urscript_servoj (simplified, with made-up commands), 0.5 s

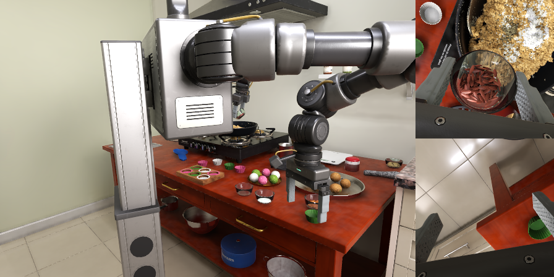R joints 91 33 -126 144 -66 -27 -165, 301 -249 116, 0 0 -100, 0 100 0, 110. L joints 128 46 -145 107 -75 4 87, 476 507 275, -1 35 -94, 80 56 21, 70. Torso joints 796. Base. Camera -141 -766 451, 32 92 -21, 94 -33 -4
right: servoj([1.5952, 0.5695, -2.2025, 2.5052, -1.1507, -0.4764, -2.8862])
right: rq_move(0)
left: servoj([2.2258, 0.8084, -2.5271, 1.8678, -1.3139, 0.0691, 1.5184])
left: rq_move(93)
set_torso([0.796])
set_base([0.000, 0.000, 0.0000])

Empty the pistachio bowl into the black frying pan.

right: servoj([1.5918, 0.5692, -2.2043, 2.5067, -1.1515, -0.4823, -2.8844])
left: servoj([2.0825, 1.0315, -2.3345, 1.5211, -1.2697, -0.0314, 1.0691])
left: rq_move(102)
set_torso([0.797])
set_base([0.000, 0.000, 0.0003])
